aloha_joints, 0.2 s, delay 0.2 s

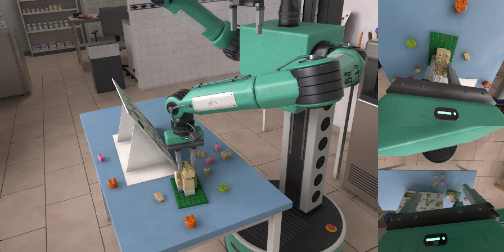R joints 128 17 -67 115 -42 100 -69, 260 -5 467, 0 0 -100, 0 100 0, 110. L joints 101 25 -111 97 99 -74 -43, 585 83 105, -1 0 -100, 93 -37 -1, 30. Torso joints 510. Base. Camera 1025 807 645, -48 -76 -43, -83 56 -6
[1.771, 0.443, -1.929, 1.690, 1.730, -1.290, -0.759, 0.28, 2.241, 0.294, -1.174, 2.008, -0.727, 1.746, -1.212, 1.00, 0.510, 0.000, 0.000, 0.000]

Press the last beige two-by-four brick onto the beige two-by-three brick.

[1.742, 0.437, -1.937, 1.685, 1.704, -1.270, -0.754, 0.00, 2.241, 0.294, -1.174, 2.008, -0.727, 1.746, -1.212, 1.00, 0.511, 0.000, 0.000, 0.000]
